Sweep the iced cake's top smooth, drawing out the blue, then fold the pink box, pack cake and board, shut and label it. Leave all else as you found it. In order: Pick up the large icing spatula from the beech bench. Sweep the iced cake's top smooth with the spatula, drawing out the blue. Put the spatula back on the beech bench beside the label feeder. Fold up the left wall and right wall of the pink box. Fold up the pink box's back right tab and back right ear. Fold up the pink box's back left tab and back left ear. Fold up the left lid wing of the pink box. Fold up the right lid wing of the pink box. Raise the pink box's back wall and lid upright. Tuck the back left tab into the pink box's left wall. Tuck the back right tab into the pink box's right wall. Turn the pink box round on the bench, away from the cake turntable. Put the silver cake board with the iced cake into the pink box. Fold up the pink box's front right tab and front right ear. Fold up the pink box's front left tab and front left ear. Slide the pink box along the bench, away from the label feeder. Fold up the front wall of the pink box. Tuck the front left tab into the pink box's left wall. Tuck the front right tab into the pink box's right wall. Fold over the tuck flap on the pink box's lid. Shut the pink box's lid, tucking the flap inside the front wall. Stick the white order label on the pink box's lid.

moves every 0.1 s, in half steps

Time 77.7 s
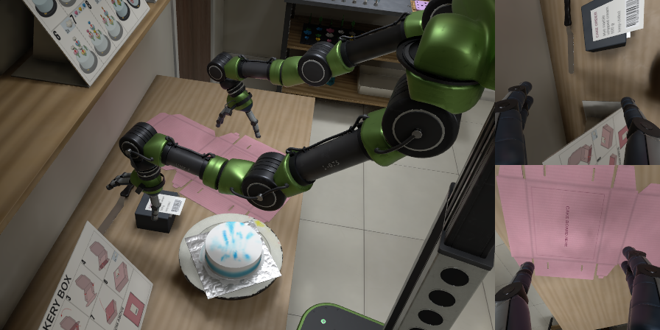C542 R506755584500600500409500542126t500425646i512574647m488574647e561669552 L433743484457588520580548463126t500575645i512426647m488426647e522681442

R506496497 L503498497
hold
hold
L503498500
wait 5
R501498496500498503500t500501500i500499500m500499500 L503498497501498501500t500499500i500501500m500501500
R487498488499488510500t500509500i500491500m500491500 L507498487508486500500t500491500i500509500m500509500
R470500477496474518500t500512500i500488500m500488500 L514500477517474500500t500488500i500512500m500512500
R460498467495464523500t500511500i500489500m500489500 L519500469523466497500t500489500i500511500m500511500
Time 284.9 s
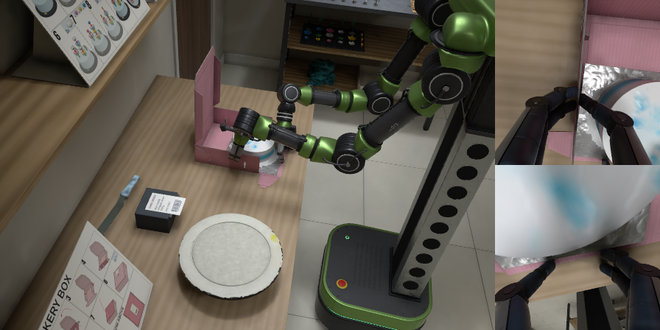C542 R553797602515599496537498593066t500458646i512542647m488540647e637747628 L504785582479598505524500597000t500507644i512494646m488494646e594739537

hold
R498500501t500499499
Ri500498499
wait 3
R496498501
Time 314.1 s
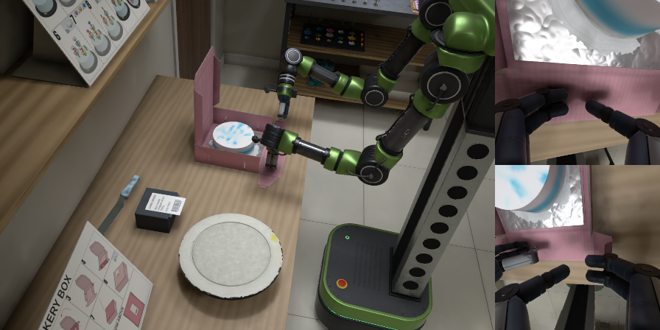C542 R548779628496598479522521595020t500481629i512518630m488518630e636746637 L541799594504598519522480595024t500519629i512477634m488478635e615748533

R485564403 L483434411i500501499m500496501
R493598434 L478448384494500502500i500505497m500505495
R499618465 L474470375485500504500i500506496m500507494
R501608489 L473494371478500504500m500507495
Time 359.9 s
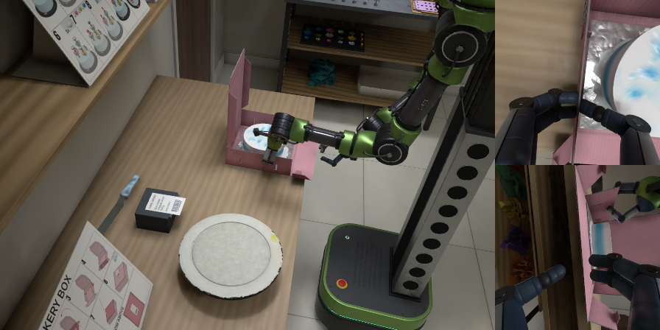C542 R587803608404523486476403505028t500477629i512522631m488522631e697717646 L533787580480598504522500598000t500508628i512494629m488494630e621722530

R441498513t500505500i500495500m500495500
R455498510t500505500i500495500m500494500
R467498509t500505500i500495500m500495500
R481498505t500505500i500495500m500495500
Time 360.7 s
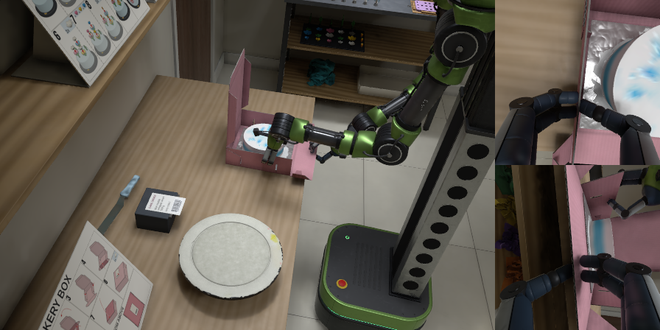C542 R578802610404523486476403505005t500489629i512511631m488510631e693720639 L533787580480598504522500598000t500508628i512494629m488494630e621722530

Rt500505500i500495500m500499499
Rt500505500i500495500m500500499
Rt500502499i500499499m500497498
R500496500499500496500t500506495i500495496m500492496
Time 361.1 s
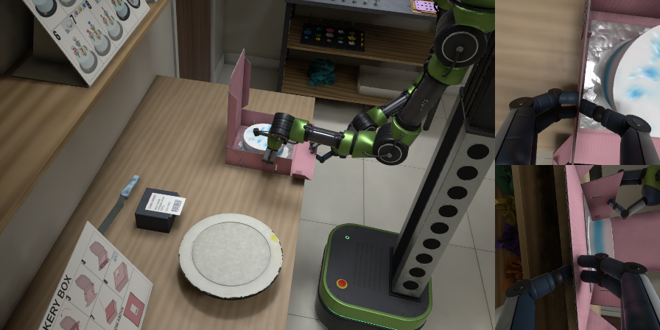C542 R579802610404523486476403505000t500492630i512508631m488510631e693719639 L533787580480598504522500598000t500508628i512494629m488494630e621722530

R500490500498502492500t500511491i500491493m500488494
R500482500496504486500t500512490i500490493m500488493
R500480500497504482500i500490494m500488494
R498476501496504476500
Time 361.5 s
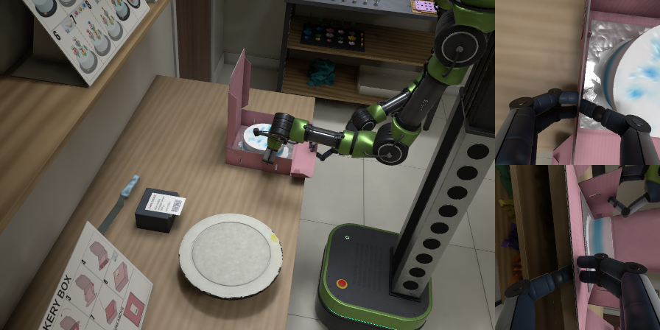C542 R578800610405530488469405506000t500493628i512507630m488508630e694719639 L533787580480598504522500598000t500508628i512494629m488494630e621722530

R496474501495504472500
R492472502494504470500
R490470501493504467500
R486470502493504465500
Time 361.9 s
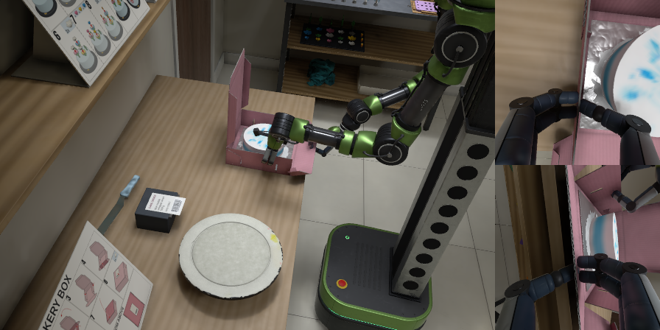C542 R577796610412546489453412510000t500493628i512507629m488507630e694719637 L534787580480598504521500598000t500508628i512494629m488494630e621722530

R482468503494504462500
R479470506494504460500
R474472505495504458500
R472474505495506458500
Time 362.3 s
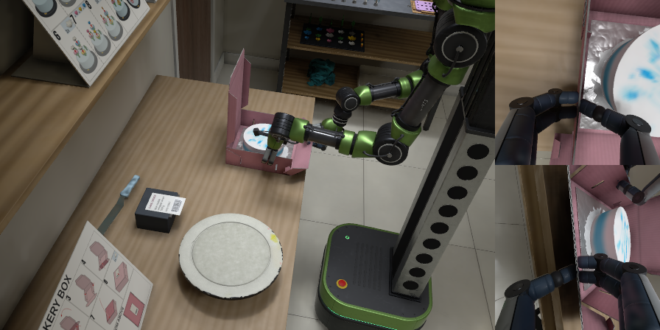C542 R574792611424564488435426514000t500493627i512507629m488506630e688721634 L533787580480598504521500598000t500508628i512494629m488494630e621722530

R472476505495504458500
R470480506495504458500
R470482506495504458500
R470486506496504460500
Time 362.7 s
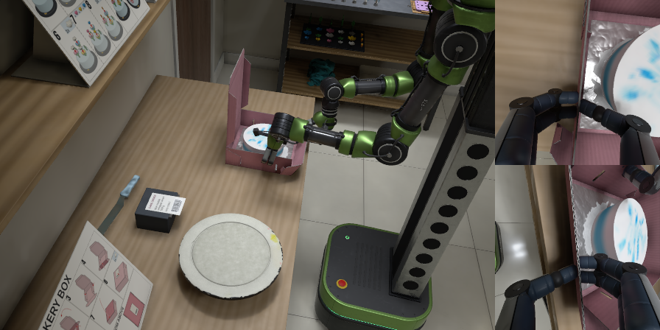C542 R570790612442580487419444518000t500493627i512507629m488506630e675723631 L533787580480598504521500598000t500508628i512494629m488494630e621722530

R471488508496502462500t500510494
R473492507497502464500
R475494507498502468500
R476496504499502471500
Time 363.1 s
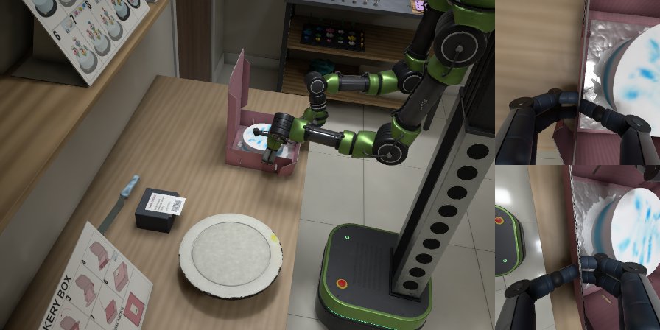C542 R566789613459590486410462520000t500493627i512507629m488506630e661724630 L533787580480598504521500598000t500508628i512494629m488494630e621722530

R480498503500502475500
R486500502500500484500
hold
hold
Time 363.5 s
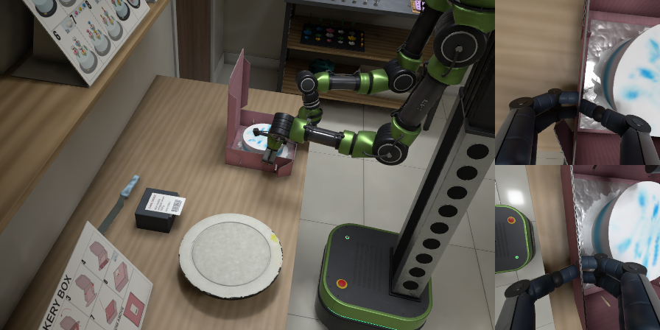C542 R564789613467593485407471520000t500494627i512507629m488506630e652723630 L533787580480598504521500598000t500508628i512494629m488494630e621722530

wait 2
Lt500495498i500506496m500504498
Lt500500501i500501500m500501500
Lt500502500i500499500m500499500
L502500499t500503500i500497500m500497500
Lt500504499i500496499m500496499
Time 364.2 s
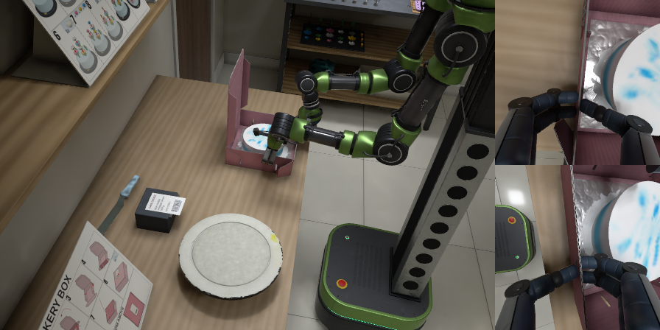C542 R564789613468593485407471520000t500494627i512507629m488506630e652723630 L533787580480598504522500598000t500510629i512493630m488493630e621722530

Lt500508500i500491500m500490500
Lt500516500i500484501m500485500
Lt500517500i500484501m500480500
Rt500509495m500491493 Lt500514500i500485501m500484500
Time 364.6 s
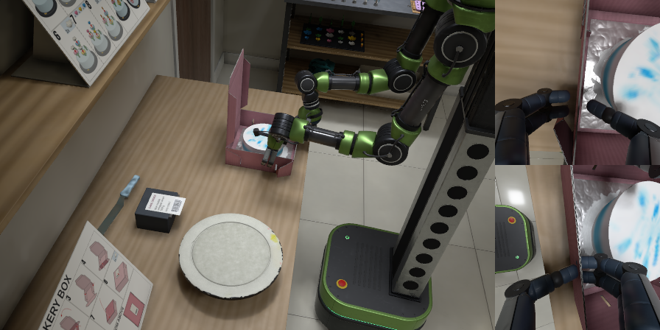C542 R564789613468593485407471520000t500494627i512507629m488506630e652723630 L533787580480598505522500598027t500524629i512480630m488479630e621722530

hold
Li500494500
Li500497500
hold
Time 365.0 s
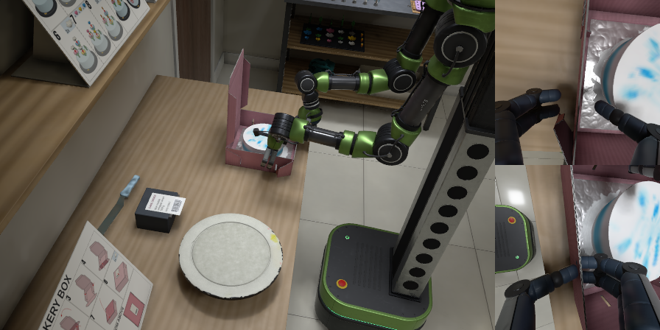C542 R564789613468593485407471520000t500493627i512507629m488506630e652723630 L533787580480598505522500598045t500531629i512470630m488469630e621722530

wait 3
L501496498
L500492494
L499490490500498500500
L498488486
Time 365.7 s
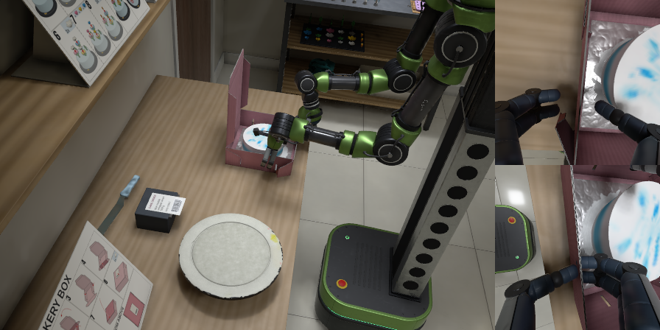C542 R564789613468593485407471520000t500493627i512507629m488506630e652723630 L533786579480598505521500598045t500531629i512470630m488469630e622722530

L502488485
L504488484
R498500501 L516492481501500502500
L532494479
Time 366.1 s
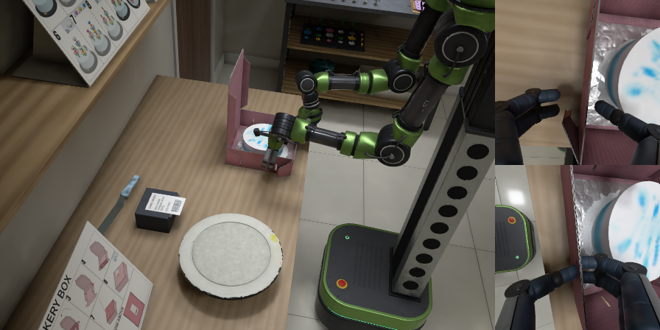C542 R564789613468593485407471520000t500493627i512507629m488506630e652723630 L534785576480598504521500598045t500531629i512470630m488469630e623722529

L550500479502500506500
L561508482502500508500
L561524486500500508500
L546544492500500506500
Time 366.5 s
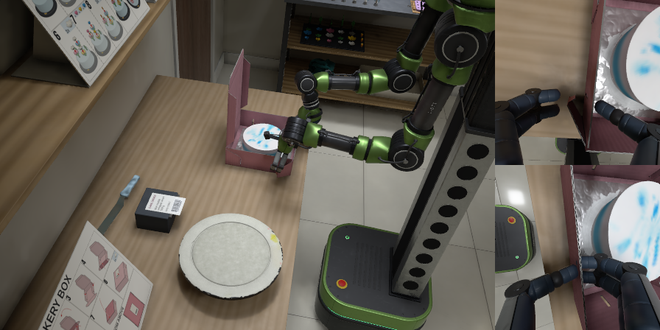C542 R564788613467593485407471520000t500493627i512507629m488506630e652723630 L542786573476597505521500598045t500531629i512470630m488469630e634724525

Rt500509496m500490492 L528548497t500495500i500505500m500505500
L515534500
L507514504
L503504505t500496500i500505500m500505500
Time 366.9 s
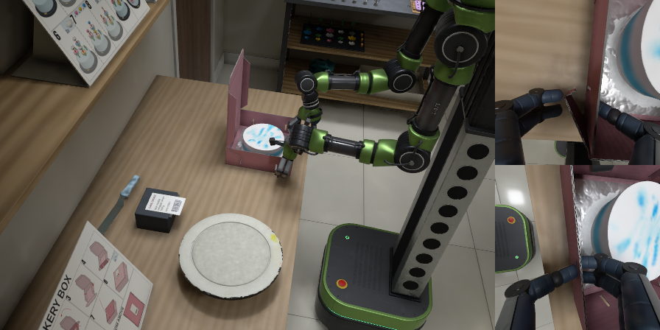C542 R564788613467593485407471520000t500493627i512507629m488506630e652723630 L546792573475597505521500598036t500527629i512474630m488473630e637724524

L503500505t500496500i500505500m500505500
L503500505t500496500i500505500
L503498505t500496500i500505500m500505500
L502498506t500496500i500505500m500504500
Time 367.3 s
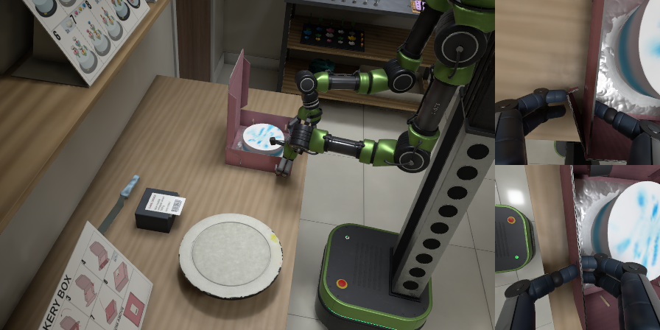C542 R564788613467593485407471520000t500493627i512507629m488506630e652723630 L546792574475597505521500598027t500523629i512479630m488478630e637724524

L502498506t500496500i500505500m500504500
L502498506t500496500i500505500m500504500
L503500505t500496500i500505500m500504500
L503500505t500496500i500505500m500504500
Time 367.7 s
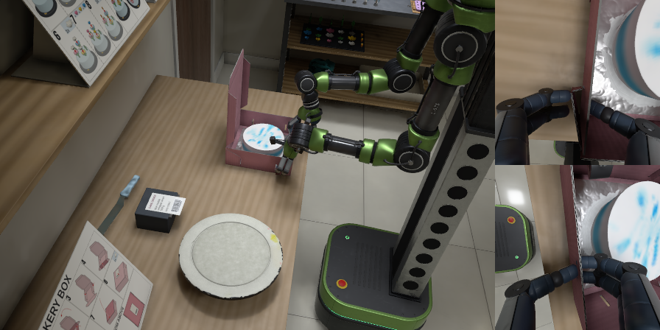C542 R564788613467593485407471520000t500493627i512507629m488506630e652723630 L546792575475597505521500598017t500518629i512484631m488483630e636724524

L503500505t500496500i500505500m500504500
L503498505t500496501i500505500m500504501
L502498506t500496501i500505500m500504501
L502498506t500495500i500505500m500505500
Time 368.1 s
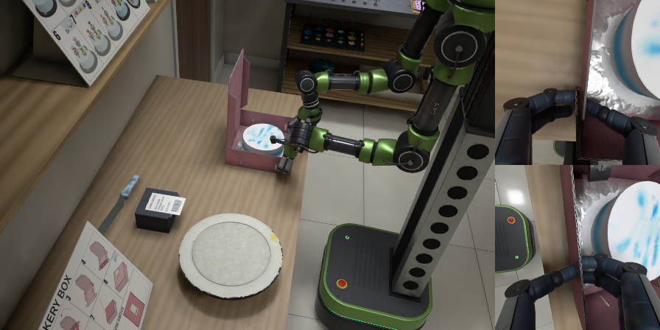C542 R564788613467593485407471520000t500493627i512507629m488506630e652723630 L547792576475597505521500598008t500514630i512489631m488487631e636724524

Lt500495500i500505500m500505500
Lt500500499i500506500m500505500
Lt500501500i500500499m500505500
Lt500497498i500503498m500501499
L502500501t500492496i500505496m500503497
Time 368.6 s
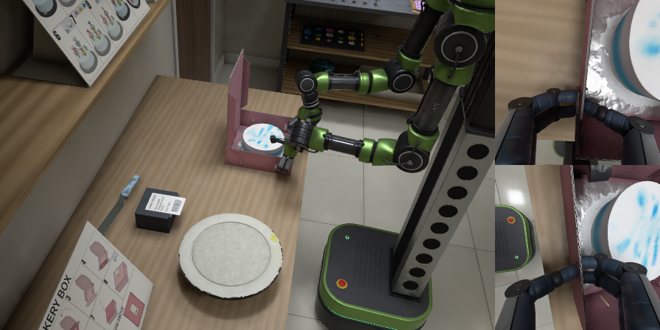C542 R564788613467593485407471520000t500493627i512507629m488506630e652723630 L547792576475597505521500598003t500512630i512492631m488492631e636724524

Lt500489494i500507496m500505496
Lt500490494i500508496m500506496
hold
Li500508496
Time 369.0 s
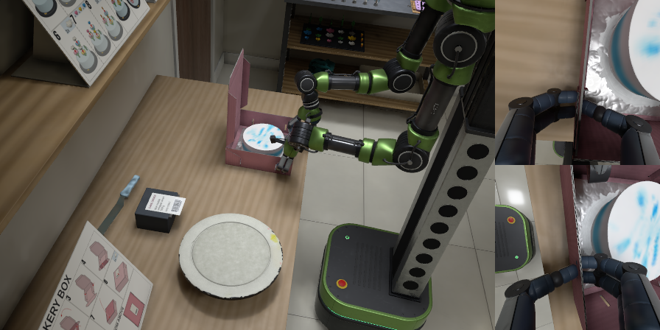C542 R564788614467593485407471520000t500492628i512508630m488506631e652723630 L547792577475597505521500598000t500509629i512493631m488492630e636724524

hold
Rt500506497i500492496m500492494
Rt500502499i500497499m500497498
Rt500499500i500501500m500501500
Rt500498500i500502500m500502500
Rt500497500i500503500m500503500
Rt500496500i500504500m500504500
Rt500486501i500512501m500513500
Rt500480501i500519501m500518500
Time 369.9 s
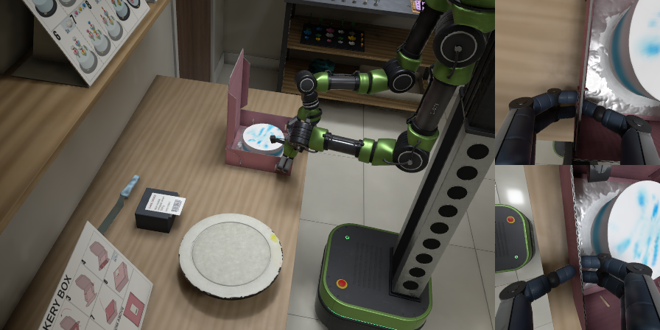C542 R564789614467593485407470520008t500487628i512513630m488511631e651723629 L547792577475597505521500598000t500509629i512493631m488493630e636724524

Rt500481502i500516501
Ri500512500m500513500
hold
hold
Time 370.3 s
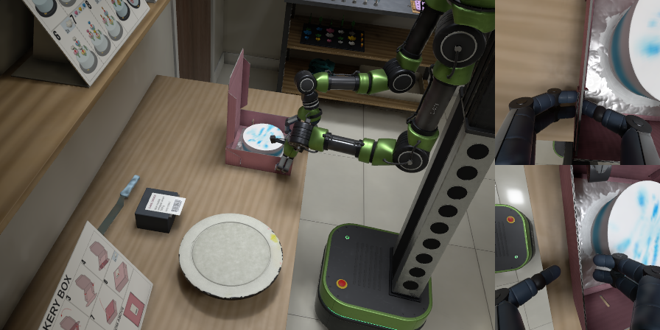C542 R564789614467593485407470520043t500469630i512529631m488528631e651723629 L547792577475597505521501598000t500509629i512493631m488493630e636724524

hold
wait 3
R502494499501500502500
R502470499503500512500
R502444499505504519500
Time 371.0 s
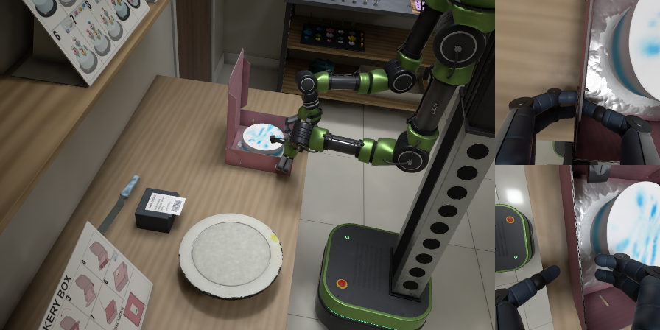C542 R564787614466593486407469520045t500468630i512530630m488530631e653723629 L547792577475597505521500598000t500509629i512493631m488493630e636724524

R502434499500516516500
R504440499496530507500
R504452507490542501500
R506460515489546497500
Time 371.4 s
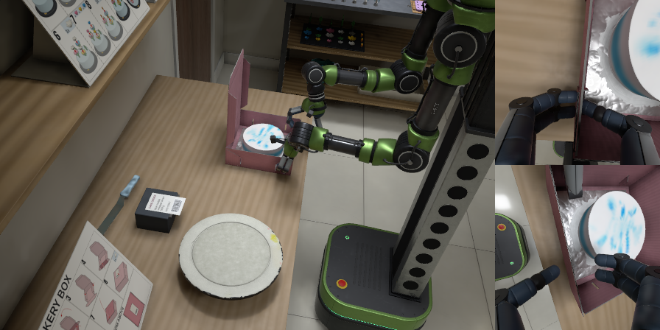C542 R564777614458590490413463533045t500468630i512530630m488530631e658724630 L547792577475597505521500598000t500509629i512493631m488493630e636724524

R507470527486548495500
R509480535486548493500
R511490541486548493500
R512494545488548493500
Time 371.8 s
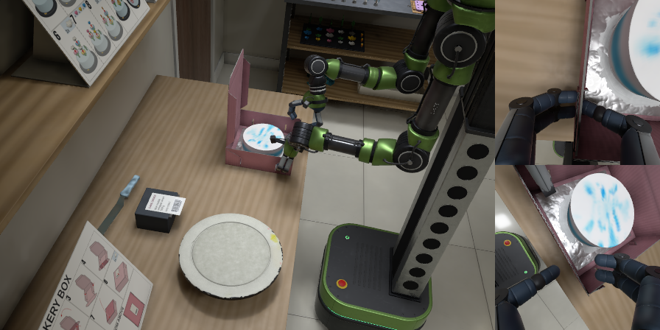C542 R565774619459591495425470559045t500468630i512530630m488530631e660724630 L547792577475597505521500598000t500509629i512493631m488493630e636724524

R510496545488548495500
R510498545488548495500
R510498545488548495500
R510500545488548495500
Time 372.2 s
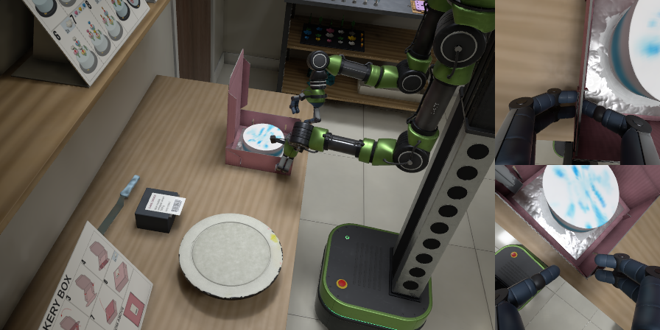C542 R566773627462592499443477579045t500468630i512530630m488530631e663724631 L547792577475597505521500598000t500509629i512493631m488493630e636724524

R505500544488548495500 Lt500492496m500507496
R501504543488548495500
R493506543488548495500
R488512540488548495500
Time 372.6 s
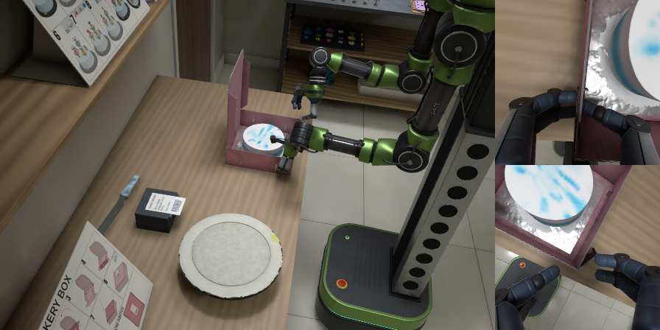C542 R566774635466594503467485593045t500468630i512530630m488530631e664724631 L547792577475597505521500598000t500509629i512493631m488493630e636724524

R482516536488548495500
R479522530488548495500
R479528524488548495500
R482532519488546495500
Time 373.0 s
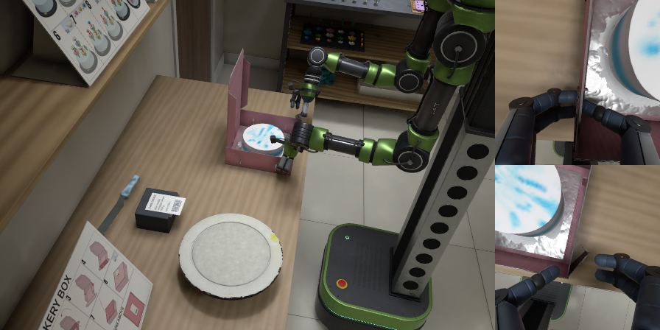C542 R563778640470595505494493600045t500468630i512530630m488530631e661724632 L547792577475597505521500598000t500509629i512493631m488493630e636724524

R491524513491532498500
hold
R500502500498506501500
hold
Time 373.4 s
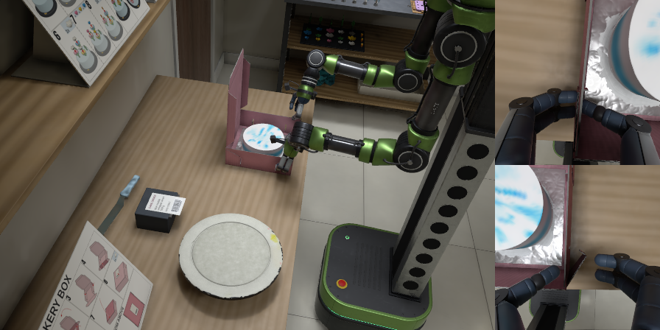C542 R561781642472596505508497600045t500468630i512530630m488530631e661724632 L547792577475597505521500598000t500509629i512493631m488493630e636724524

hold
hold
R500514500498514499500
R499530502493526498500
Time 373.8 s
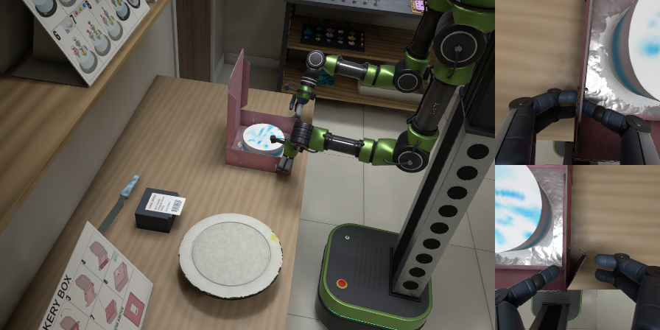C542 R561782642473596506512498599045t500468630i512530630m488530631e661724632 L547792577475597505521500598000t500509629i512493631m488493630e636724524

R500542500493524498500
R500544500
R501544498500506500500
R501542498t500504500i500496500m500496500
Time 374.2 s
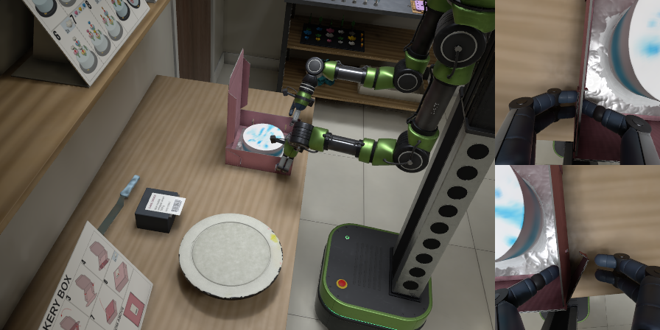C542 R561789642475597506520500598045t500468630i512530630m488530631e661724632 L547792577475597505521500598000t500509629i512493631m488493630e636724524

R501530496t500505500i500495500m500495500
R501516496t500505500m500495500
R500504494t500505500i500495500m500495500
Rt500505500i500495500m500495500
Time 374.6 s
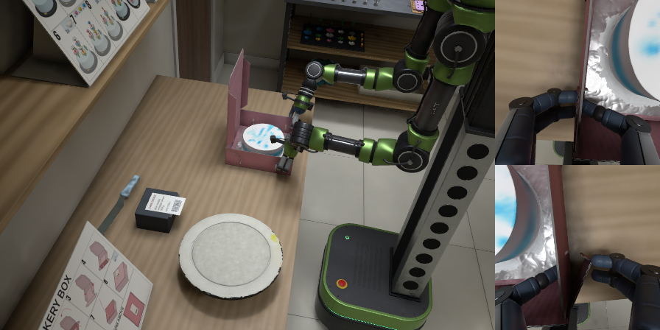C542 R561793641474596506521499598033t500474630i512525630m488524631e661724632 L547792577475597505521500598000t500509629i512493631m488493630e636724524

R500498494t500505500i500495500m500495500
R500498494t500505500i500495500m500495500
R500498494t500505500i500495500m500495500
R500498494t500505500i500495500m500495500
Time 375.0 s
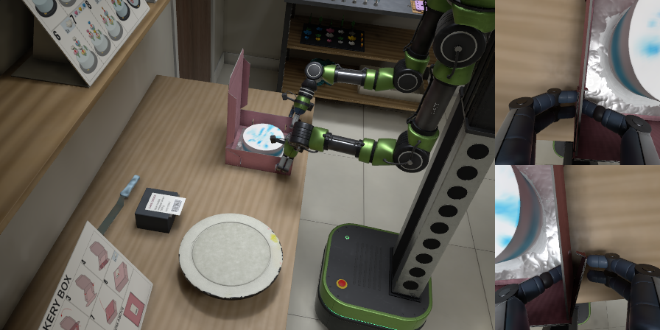C542 R560792640475597506521499598022t500480630i512519631m488519631e661724632 L547792577475597505521500598000t500509629i512493631m488493630e636724524

R500500494t500505500i500495500m500495500
R500500494t500500499i500495500m500495500
R500498494t500499500i500495500m500495500
R500498494i500495500m500495500
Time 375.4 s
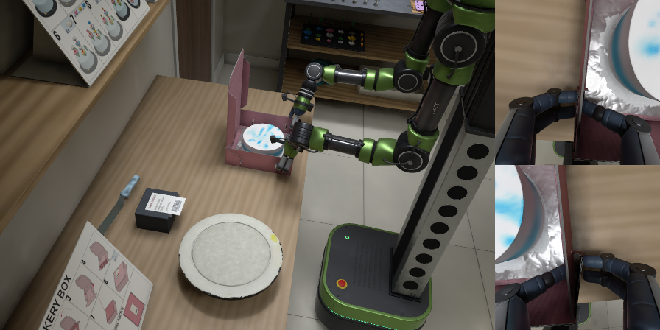C542 R560792639475597506521499598015t500481629i512514631m488513631e661724632 L547792577475597505521500598000t500509629i512493631m488493630e636724524

R500498494t500499500i500495500m500495500
R500498494i500495500m500495500
R500498494i500495500m500495500
Ri500495500m500495500
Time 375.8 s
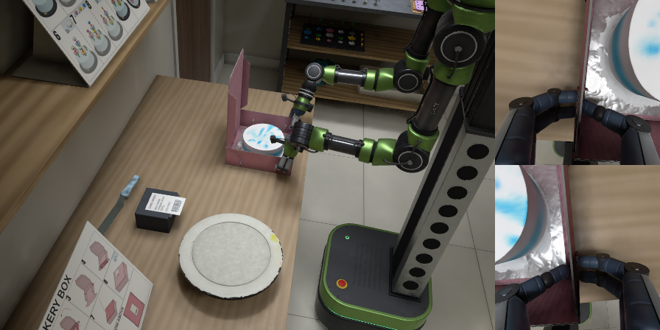C542 R560792638475597506521499598011t500481629i512509631m488508631e661724632 L547792577475597505521500598000t500509629i512493631m488493630e636724524

R501500496i500495500m500496500
Rt500502499i500499499m500498499
Rt500506497i500497497m500496497
Rt500510495i500494495m500494495
Rm500493495
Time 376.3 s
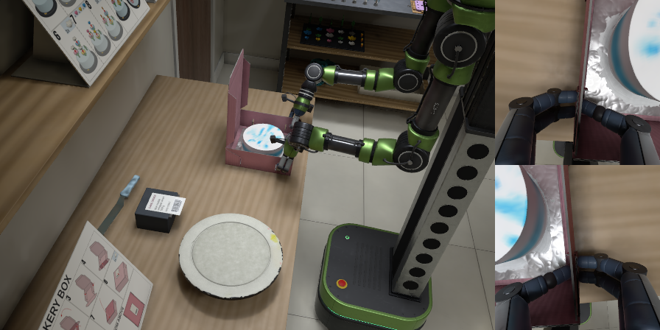C542 R560793638475597506521499598002t500487626i512507630m488506630e661724632 L547792576475597505521501598000t500509629i512493631m488492630e636724524

Rt500506497i500493496m500493496
Ri500493497m500493497
Rt500504499
Rm500493497
hold
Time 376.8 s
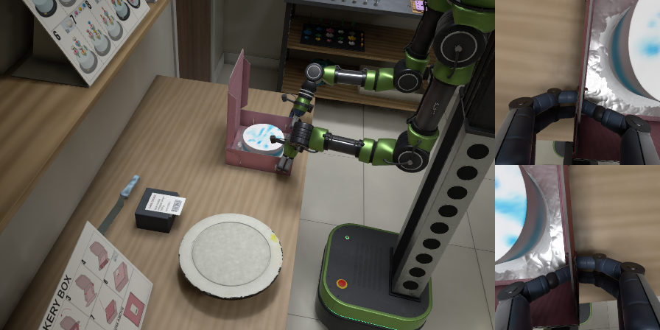C542 R560793638475597506521499598000t500488626i512506630m488505630e661724632 L547792576475597505521501598000t500509629i512493631m488492630e636724524

Rt500504498m500493496
hold
Rt500502499i500497498m500496498 Lt500496498i500504498m500504498
Rt500499500i500499500m500499500 Lt500501500i500501500m500501500
Rt500498500i500502500m500501500 Lt500502500i500499500m500499500
Rt500497500i500503500m500503500 Lt500503500i500497500m500497500
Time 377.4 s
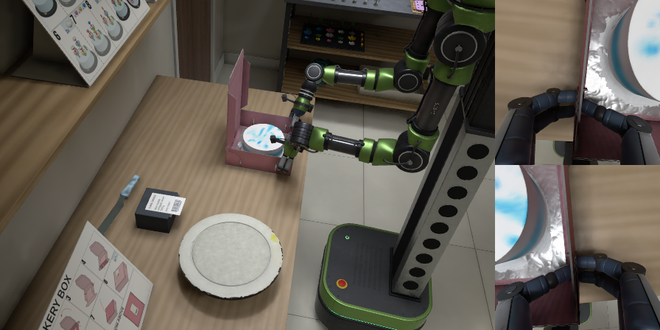C542 R560793638474596506521499598003t500487627i512507631m488507631e661724632 L547792576475597505521500598002t500510629i512491632m488491631e636724524

Rt500496500i500504499m500504499 Lt500504499i500496499m500496499
Rt500494501i500510500m500510500 Lt500508499i500491499m500492499
Rt500496502m500510500 Lt500507500m500493500
Rt500499502m500507500 Li500495500
